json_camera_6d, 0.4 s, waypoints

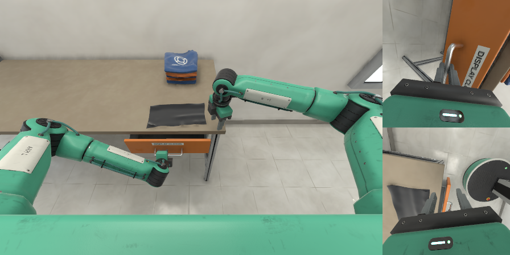R 112 -23 679, -1 61 79, 34 74 -57, 51. L -132 143 796, -1 -18 98, -1 -98 -18, 12. Base. Head 0 52. Camera 1408, 0 -61 -79
{"right": {"position": [0.112, -0.023, 0.679], "rotation": [0.939, -0.269, 0.214, 0.344, 0.744, -0.573], "gripper": 0.051}, "left": {"position": [-0.132, 0.143, 0.796], "rotation": [-1.000, 0.008, -0.009, -0.006, -0.984, -0.180], "gripper": 0.012}, "base": [0.000, 0.000, 0.000], "head": [-0.001, 0.907]}

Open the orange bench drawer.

{"right": {"position": [0.112, -0.023, 0.679], "rotation": [0.939, -0.269, 0.215, 0.344, 0.744, -0.573], "gripper": 0.051}, "left": {"position": [-0.131, 0.252, 0.710], "rotation": [-1.000, 0.005, -0.009, -0.003, -0.984, -0.180], "gripper": 0.000}, "base": [0.000, 0.000, 0.000], "head": [-0.001, 0.907]}
